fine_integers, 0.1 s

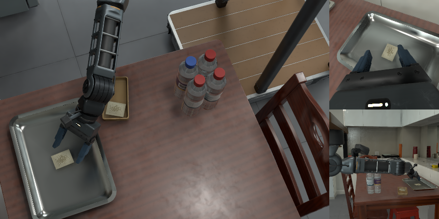R 1013 490 834, 58 44 -68, 61 -79 1, 74. Camera 970 926 2198, -19 -32 -93, -94 33 7
101304,49027,83385,-25336,-8663,-11023,7391

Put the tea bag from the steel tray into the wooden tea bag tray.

102998,49912,80807,-25446,-8175,-11318,7391
